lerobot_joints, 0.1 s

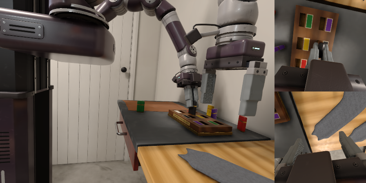R joints 22 27 28 107 0 18 -22, 375 -315 931, 0 0 -100, 0 -100 0, 94. L joints -26 46 35 68 44 29 -104, 461 -91 879, -1 -37 -93, -100 1 1, 13. Torso joints 775. Base. Camera 122 -559 978, 23 97 -12, 97 -23 7
{"right_j1.pos": 21.8, "right_j2.pos": 27.0, "right_j3.pos": 27.9, "right_j4.pos": 107.4, "right_j5.pos": -0.2, "right_j6.pos": 17.7, "right_j7.pos": -21.7, "right_grip.pos": 100, "left_j1.pos": -25.9, "left_j2.pos": 45.5, "left_j3.pos": 35.5, "left_j4.pos": 67.6, "left_j5.pos": 44.3, "left_j6.pos": 29.3, "left_j7.pos": -103.5, "left_grip.pos": 14, "t1.pos": 775.5, "forward.pos": 0.0, "left.pos": 0.0, "turn_left.pos": 0.0}

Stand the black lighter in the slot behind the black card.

{"right_j1.pos": 21.8, "right_j2.pos": 27.0, "right_j3.pos": 27.9, "right_j4.pos": 107.4, "right_j5.pos": -0.1, "right_j6.pos": 17.7, "right_j7.pos": -21.7, "right_grip.pos": 100, "left_j1.pos": -25.4, "left_j2.pos": 46.8, "left_j3.pos": 35.7, "left_j4.pos": 66.5, "left_j5.pos": 44.6, "left_j6.pos": 29.1, "left_j7.pos": -104.3, "left_grip.pos": 0, "t1.pos": 775.5, "forward.pos": 0.1, "left.pos": 0.0, "turn_left.pos": 0.0}
